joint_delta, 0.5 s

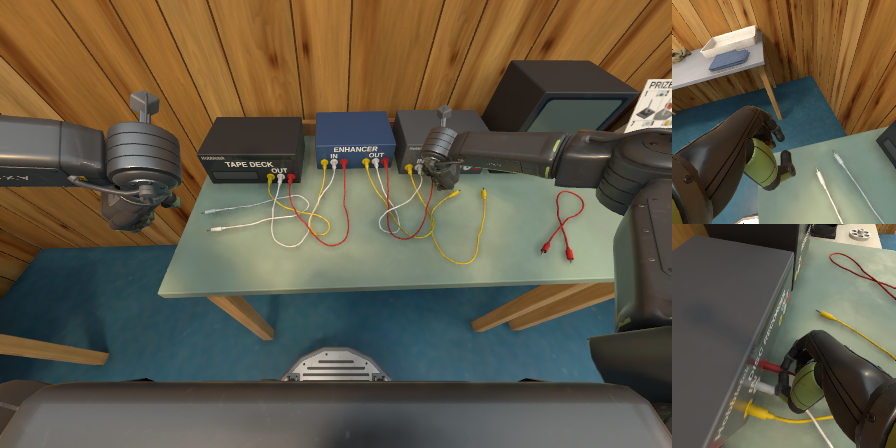R joints 94 36 -116 81 -120 71 -18, 627 -283 840, 51 21 -84, -3 -97 -26, 0, tips 17 37 106, 19 53 108, 7 45 63, -10 43 56, -22 42 51. L joints 133 54 -133 134 -103 104 -1, 384 339 980, 40 7 -92, 19 -98 0, 7, tips 17 -31 106, 18 -63 108, 6 -44 74, -10 -40 66, -22 -39 60. Torso joints 368. Base. Head 0 54. Camera 93 0 1327, 59 0 -81, 0 -100 0

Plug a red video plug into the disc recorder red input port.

R498492503483503495490500t501509495i502491495m500500500r500500500l500500500 L499499500498500499499499t500499500i500500499m500500500r500500500l500500500 B500500500 E499500
